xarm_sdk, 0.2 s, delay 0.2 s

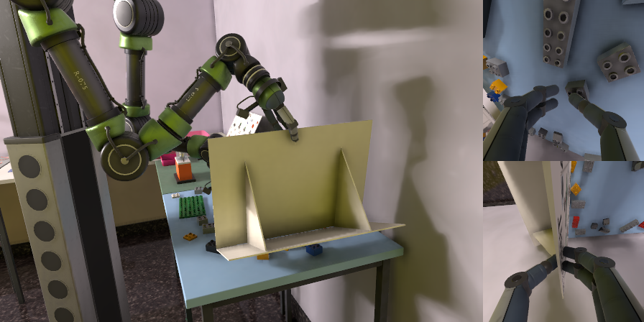R 558 -63 337, 44 22 -87, -45 89 0, 0, tips 0 -11 144, 12 6 146, -12 3 144. L 381 154 41, 41 -15 -90, -37 87 -31, 15, tips 0 17 145, 12 -15 146, -12 -15 146. Base. Camera 569 -863 492, -16 95 -26, 99 15 -6
right.set_servo_cartesian([557.9, -62.6, 336.5, 180.0, 29.6, -153.1])
right.set_gripper_position(0)
right.move_thumb(0.0, -10.8, 144.2)
right.move_index(11.5, 6.2, 145.8)
right.move_middle(-11.5, 3.0, 144.1)
left.set_servo_cartesian([380.7, 153.5, 41.4, -160.9, 17.7, -150.8])
left.set_gripper_position(99)
left.move_thumb(0.0, 16.6, 145.3)
left.move_index(11.5, -15.1, 146.5)
left.move_middle(-11.5, -15.1, 146.5)
base.move(0.0, 0.0, 0.0)

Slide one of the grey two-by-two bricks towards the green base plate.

right.set_servo_cartesian([557.8, -62.7, 337.1, 180.1, 29.7, -153.1])
right.move_thumb(0.0, -0.4, 139.8)
right.move_index(11.5, -0.9, 142.7)
right.move_middle(-11.5, -7.6, 138.4)
left.set_servo_cartesian([380.3, 152.5, 55.2, -160.6, 17.4, -150.8])
left.set_gripper_position(113)
left.move_thumb(0.0, 18.0, 145.8)
left.move_index(11.5, -15.6, 146.1)
left.move_middle(-11.5, -15.6, 146.1)
base.move(-0.1, 0.0, 0.0)
